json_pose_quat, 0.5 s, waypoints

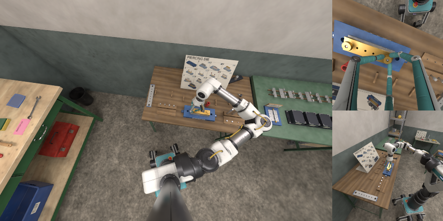R 420 -336 70, -1 1 -100, 55 83 0, 23, tips 0 -18 199, 17 2 199, -12 15 199. Base. Camera 135 -25 937, 36 -9 -93, -26 -97 0
{"arm": {"position": [0.420, -0.336, 0.070], "rotation": [0.005, -0.289, -0.957, -0.001], "gripper": 0.023, "thumb": [0.000, -0.018, 0.199], "index": [0.017, 0.002, 0.199], "middle": [-0.012, 0.015, 0.199]}, "base": [0.000, 0.000, 0.000]}

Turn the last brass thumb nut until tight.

{"arm": {"position": [0.421, -0.337, 0.070], "rotation": [0.003, -0.289, -0.957, -0.001], "gripper": 0.039, "thumb": [0.000, -0.026, 0.199], "index": [0.023, 0.013, 0.199], "middle": [-0.021, 0.014, 0.199]}}
